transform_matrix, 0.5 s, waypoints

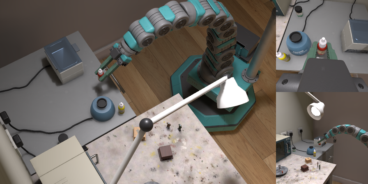R 643 -216 869, 74 -25 -62, -32 -95 0, 23. Camera 1243 450 2403, -37 -29 -88, -65 76 2
matrix: 0.590 -0.319 0.742 0.643 -0.197 -0.948 -0.251 -0.216 0.783 0.002 -0.622 0.869; gripper: 0.023

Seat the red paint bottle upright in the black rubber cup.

matrix: 0.600 -0.223 0.768 0.711 -0.139 -0.975 -0.175 -0.149 0.788 -0.002 -0.616 0.883; gripper: 0.021
